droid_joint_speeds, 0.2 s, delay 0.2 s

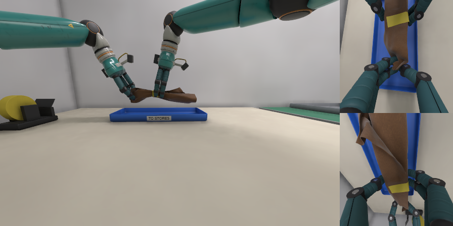R joints 126 34 -75 58 99 -82 -126, 648 29 108, 12 23 -97, -99 5 -11, 42, tips 0 -30 146, 12 29 147, -12 29 147. L joints 99 60 -47 81 -85 80 -142, 646 140 95, 18 -46 -87, -98 0 -21, 0, tips 0 6 146, 12 -4 148, -12 -3 146. Torso joints 344. Base. Head -1 12. Camera 183 -2 119, 98 -2 -20, -2 -100 0

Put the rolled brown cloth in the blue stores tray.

[-0.09, -0.10, -0.01, -0.15, -0.05, 0.08, -0.09, 0.79, 0.000, 0.000, 0.000, 0.000, 0.000, 0.000, 0.000, 0.000, 0.000, -0.07, -0.07, -0.04, -0.09, -0.06, -0.08, -0.11, 1.00, 0.000, 0.000, 0.000, 0.000, 0.000, 0.000, 0.000, 0.000, 0.000, 0.000, 0.000, 0.000, 0.00, 0.00, 0.00]
